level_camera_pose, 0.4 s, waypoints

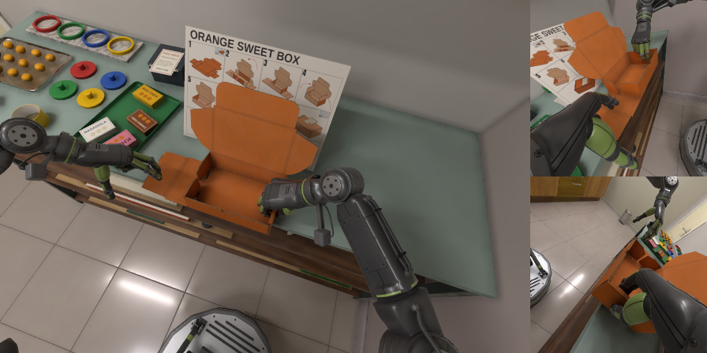R 62 604 211, -2 100 1, -98 -2 20, 4, tips 16 37 124, 23 57 125, 6 56 124, -10 43 56, -22 42 51. L -288 575 266, 23 93 -28, -88 7 -48, 96, tips 15 12 123, 24 -106 124, 6 -106 125, -10 -40 66, -21 -39 59. Base. Camera 1510, 6 89 46, 100 -6 0
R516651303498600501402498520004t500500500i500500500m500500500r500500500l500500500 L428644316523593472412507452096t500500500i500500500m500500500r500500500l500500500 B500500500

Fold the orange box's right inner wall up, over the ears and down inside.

R516651303498600501402498521000t500521491i499489496m500493496r500500501 L414652304512599494411508456096i500499500r500500499
